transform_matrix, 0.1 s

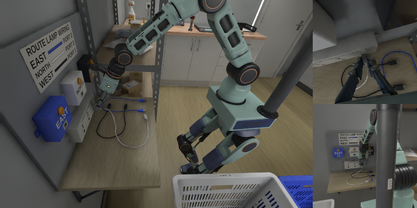R 692 -18 951, 46 -4 -89, -10 -99 0, 15. Base. Camera 548 580 1426, -17 -76 -62, -98 16 7
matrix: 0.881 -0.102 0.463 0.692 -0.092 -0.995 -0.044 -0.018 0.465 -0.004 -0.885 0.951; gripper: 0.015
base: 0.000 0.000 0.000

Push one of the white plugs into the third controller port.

matrix: 0.876 -0.101 0.471 0.699 -0.091 -0.995 -0.043 -0.018 0.473 -0.005 -0.881 0.951; gripper: 0.000
